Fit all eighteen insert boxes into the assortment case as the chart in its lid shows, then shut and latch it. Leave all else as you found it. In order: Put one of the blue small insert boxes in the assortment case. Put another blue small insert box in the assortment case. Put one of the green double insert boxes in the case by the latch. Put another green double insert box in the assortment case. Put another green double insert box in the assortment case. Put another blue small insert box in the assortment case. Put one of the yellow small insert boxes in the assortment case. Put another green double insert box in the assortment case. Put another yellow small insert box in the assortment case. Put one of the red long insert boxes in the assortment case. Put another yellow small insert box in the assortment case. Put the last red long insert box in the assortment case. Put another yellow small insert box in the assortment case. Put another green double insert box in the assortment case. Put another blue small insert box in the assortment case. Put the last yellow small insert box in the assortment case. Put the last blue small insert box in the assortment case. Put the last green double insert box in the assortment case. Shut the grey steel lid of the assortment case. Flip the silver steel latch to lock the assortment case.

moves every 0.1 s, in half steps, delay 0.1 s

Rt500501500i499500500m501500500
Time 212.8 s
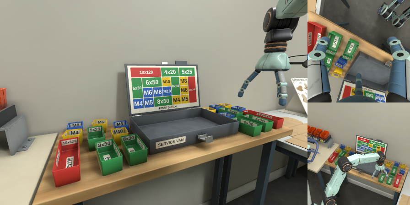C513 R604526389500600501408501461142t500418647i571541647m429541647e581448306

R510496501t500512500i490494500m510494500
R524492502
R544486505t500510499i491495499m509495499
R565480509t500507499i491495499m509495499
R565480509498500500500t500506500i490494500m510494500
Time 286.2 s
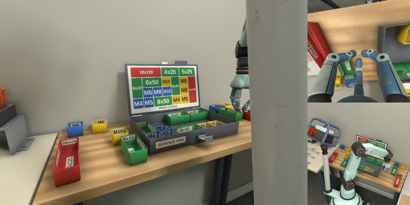C513 R602545421501600498401502517016t500484647i514508647m486508647e572440350

R595504539502436502500
R583510534502442502500
R568518527502450500500
R543526519502462500500
R523528510502474500500
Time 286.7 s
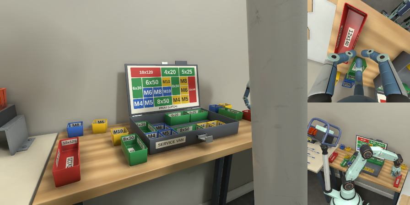C513 R624548430500600500407500464016t500484647i514508647m486508647e583447363

R508516503502486500500
hold
hold
hold
R500520500t500505500i495497500m504497500
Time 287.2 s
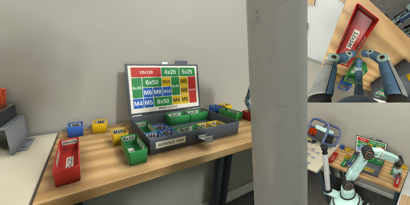C513 R626551431500600500410500456016t500484647i514508647m486508647e586449365

R500536500
R500530500500500498500t500505500i495497500m505497500
R500516500t500505500i495497500m505497500
R500508498t500499500i500499500m505497500
Rt500499499m505496499
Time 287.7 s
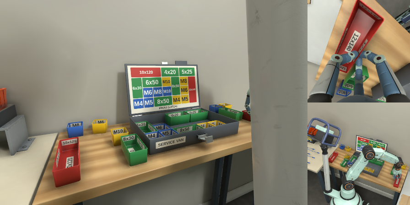C513 R626556431501600500410501456004t500489647i508505647m492505647e586450367

Rt500507497i493495496m506496496
R500496500t500516493i483490489m515491489
R500474500t500522488i475485481m523486481
R500448500t500522487i475484480m524485479
R498430500i475485480
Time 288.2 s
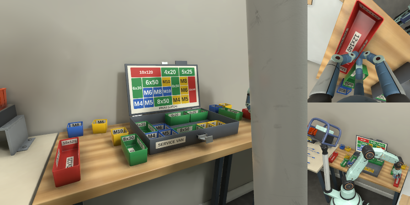C513 R626553431500600500410500456000t500491646i506504646m495504646e586450366

R492426499t500521487
R475442494
R453464489500502500500
R421480482500502498500
R396492473502502498500
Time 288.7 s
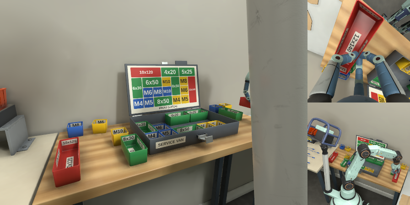C513 R618538429501600501410501457000t500491646i505504646m495504646e581444359

R382498470502502498500
R377500469502502498500
R379500468
R379500468500502500500
R384502470502502500500
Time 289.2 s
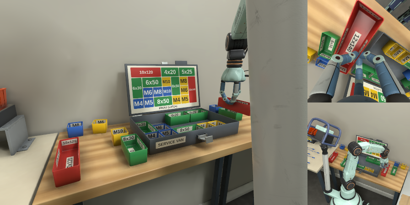C513 R585538420504600502409504458000t500491646i505504646m495504646e568437344

R394508473502502500500
R426516481500502500500
R459520491
R484514497
hold
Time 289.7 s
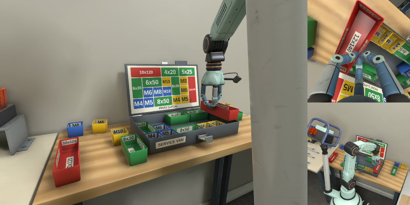C513 R565541415505600503409506459000t500491646i505504646m495504646e565436338

hold
R500500500
hold
R498502502500500496500
R498506502498502494500
R500512502
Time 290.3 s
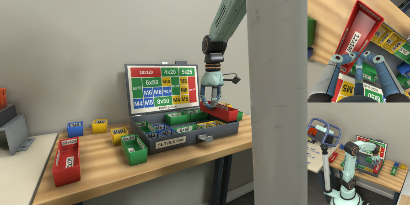C513 R565542415506600503409507460000t500491646i505504646m495504646e564436338

R500516500500500498500
R502512498
R502504496
R502500496
R502500496
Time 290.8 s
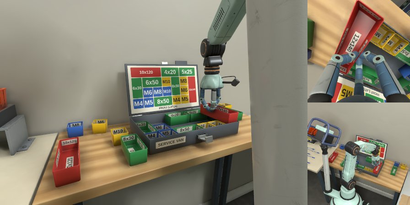C513 R565544415507600502409508460000t500491646i505504646m495504646e564436340

R500506498498500500500
R500514502498500498500
R502536504498500498500
R502554504
R502546504
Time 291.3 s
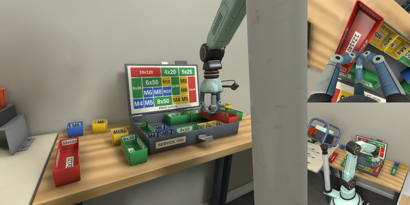C513 R565550415508600501409508460000t500491646i505504646m495504646e564437343

R500526502
R500512498
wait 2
Rt500516491i481488486m518488486
Rt500506497i493496496m507496496
Rt500499500i501500500m499500500
Rt500497500i503501500m498501500
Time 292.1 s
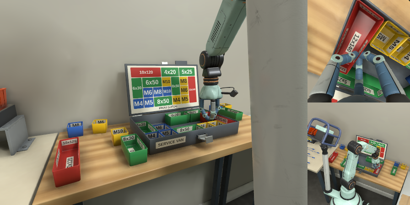C513 R565555415508600501409508460001t500490647i506505646m494505646e564439347

Rt500495500i504502500m496502500
Rt500494500i506502500m494503500
Rt500496500m494502500
Rt500499499
R500496500t500501499i502501500
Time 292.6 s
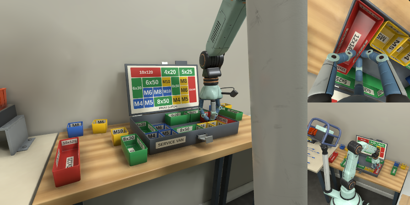C513 R565556415508600501409508460014t500483647i512507646m488508646e564439347

R496478498t500501500
R494458498
R500458504
R513466517500502502500
R539478539
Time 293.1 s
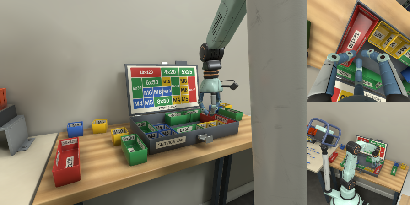C513 R565548416508600501409508460015t500485647i514508646m487508646e564437343

R561488562498502502500
R572494577498504504500
R576498587
R575502593502502502500
R569502595502504502500
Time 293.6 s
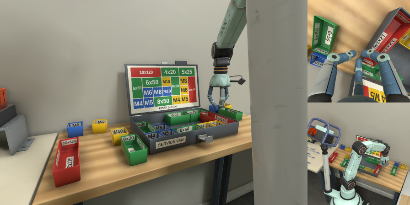C513 R583545435505600500407504462015t500485647i514508646m487508646e568443356

R563502600500504502500
R559502604500502504500
R556502606502502504500
R550504605502504502500
R540512589
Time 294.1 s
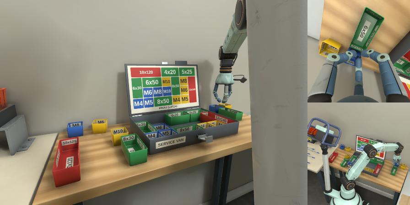C513 R600545463501600499406501465015t500485647i514508646m487508646e578460380

R533520572502502502500
R521526547
R510528523
R503516510
R500506502
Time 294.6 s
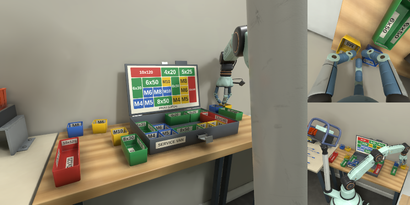C513 R606551477500600499406500466015t500485647i514508646m487508646e585479394

hold
hold
R498514500t500505500i496498500m504498500
R498530500
R500526500t500505500i496498500m504498500
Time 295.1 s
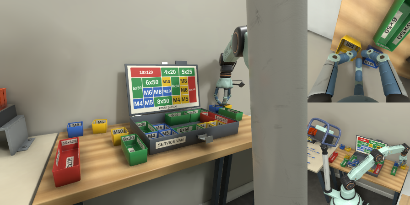C513 R606553477500600500406500466011t500487647i512507647m488507646e585479394

R500514500t500505500i496497500m504497500
R500506500t500499500i496497500m504497500
R500504500t500499500i496497500m499500500
Ri495496499
R500498500t500507497i495496497m506496497
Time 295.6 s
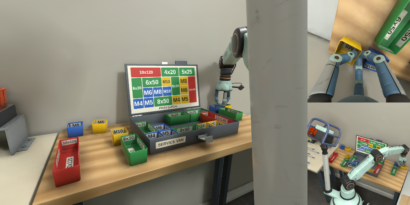C513 R606556477500600500406500466005t500488647i507505647m491506647e585480394

R500476500t500515493i485491489m517490490
R500452500t500522487i477486481m525485482
R500434498t500522486i476485479m525485480
R498428496
R491442483t500521487
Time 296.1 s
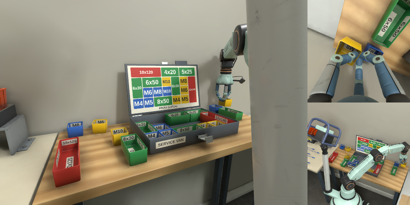C513 R606545477500600500406500466000t500491646i505504646m495504645e585478393

R481462465i477486480
R466478438500498500500
R450490415500496500500
R435496406500496498500
R427498409
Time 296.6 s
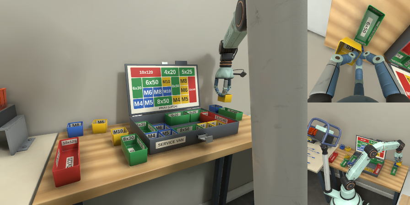C513 R597537461501600501406501465000t500491646i505504646m495504645e579460380

R418498412500498498500
R414500416500496498500
R412500420
R410500422498498500500
R408498424498498500500
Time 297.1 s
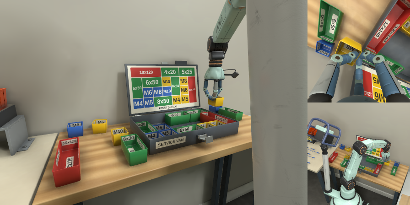C513 R573537438503600502407503462000t500491646i505504646m495504645e567444358

R409500426498496498500
R415504432
R426510439500498500500
R449518458
R472522478
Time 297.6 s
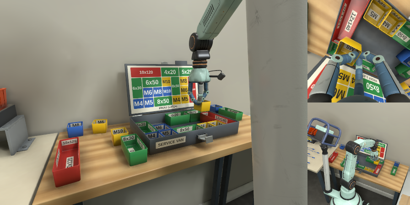C513 R551539419504600503408505460000t500491646i505504646m495504645e563437343

R487514493
hold
R500500500
hold
hold
R500506500502500498500
